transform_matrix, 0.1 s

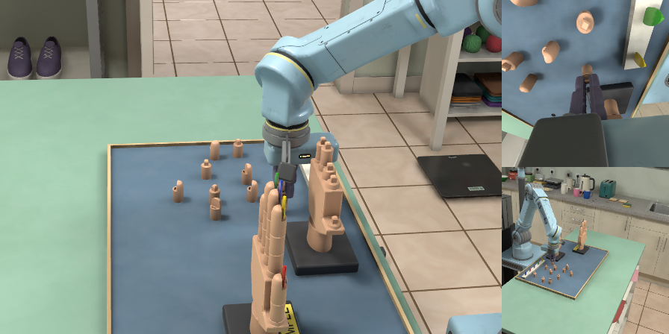R 448 -203 53, 0 0 -100, -100 -4 0, 6. Camera 676 782 688, -15 -85 -51, -99 15 5
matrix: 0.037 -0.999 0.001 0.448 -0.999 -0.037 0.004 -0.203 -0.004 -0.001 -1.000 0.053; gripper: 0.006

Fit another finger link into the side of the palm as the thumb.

matrix: 0.037 -0.999 0.001 0.447 -0.999 -0.037 0.004 -0.203 -0.004 -0.001 -1.000 0.082; gripper: 0.000
